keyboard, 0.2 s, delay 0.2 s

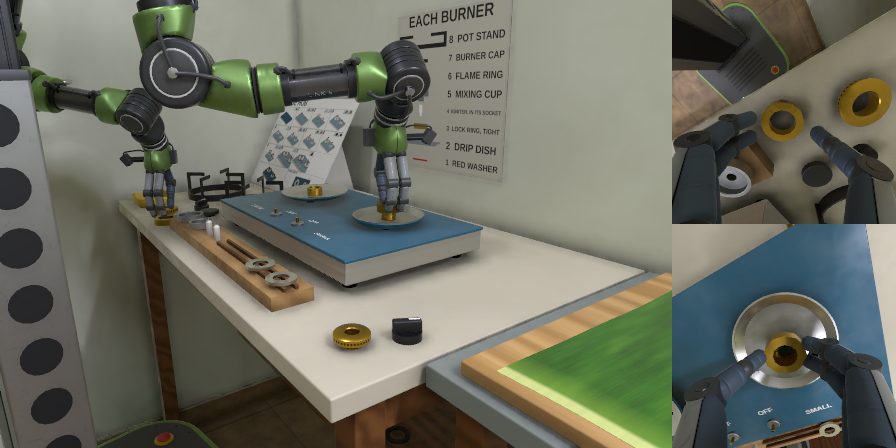R 91 211 904, 0 100 0, 22 0 -97, 38, tips 0 -28 145, 12 27 146, -12 28 147. L -413 271 1160, 0 100 0, 4 0 100, 58, tips 0 38 145, 12 -37 146, -12 -37 146. Base. Camera 1131, -1 27 96, 100 3 0

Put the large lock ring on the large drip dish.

R> f5 s1 x15
